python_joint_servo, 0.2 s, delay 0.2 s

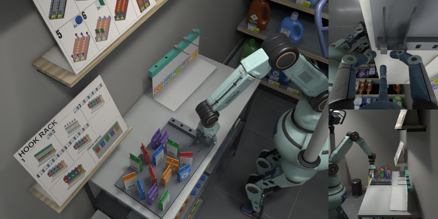R joints -43 34 105 -18 51 92, 344 271 935, -3 -28 -96, 82 -56 14, 37, tips 0 -27 146, 23 13 147, -23 13 146. Torso joints 307. Base. Camera 107 1094 2184, 31 -53 -79, -86 -50 0
arm.servo_j([-0.756, 0.588, 1.833, -0.319, 0.894, 1.605])
arm.gripper.move(0.037)
arm.move_thumb(0.000, -0.027, 0.146)
arm.move_index(0.023, 0.013, 0.147)
arm.move_middle(-0.023, 0.013, 0.146)
torso.move(0.307)
base.move(0.000, 0.000, 0.000)

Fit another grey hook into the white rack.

arm.servo_j([-0.757, 0.598, 1.830, -0.323, 0.888, 1.609])
arm.move_index(0.022, 0.013, 0.146)
